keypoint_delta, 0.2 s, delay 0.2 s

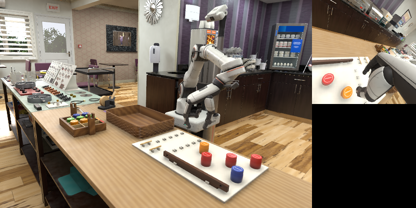R 196 328 904, 0 100 0, -100 0 8, 31, tips 21 30 177, 22 103 178, 9 62 105, -14 57 94, -30 56 84. Base. Camera 1248, 1 25 97, 100 -3 0

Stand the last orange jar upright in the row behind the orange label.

R539543483506500499497500500t500500500i499500500m500500500r500500500l500500500 B500500500
